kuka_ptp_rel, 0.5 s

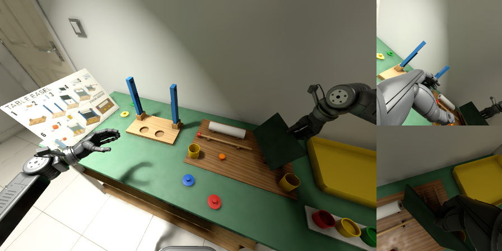R joints 110 72 -117 88 99 -71 96, 519 -405 211, 6 66 -75, 21 -74 -64, 2, tips 14 43 102, 17 58 105, 3 57 104, -10 56 102, -23 60 92. L joints -14 53 9 106 141 -45 3, 447 268 239, 0 -100 0, -100 0 0, 62, tips 13 -2 104, 17 -77 105, 3 -76 106, -10 -77 102, -23 -78 90. Torso joints 713. Base. Head 0 45. Camera 134 0 626, 71 0 -71, 0 -100 0

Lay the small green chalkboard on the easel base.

R: PTP_REL {A1 4.67, A2 -2.46, A3 0.67, A4 14.00, A5 -8.29, A6 0.54, A7 -4.34}
R: GRIP(0.0)
L: PTP_REL {A1 0.02, A2 -0.04, A3 -0.05, A4 -0.05, A5 -0.02, A6 -0.02, A7 -0.05}
L: GRIP(62.3)
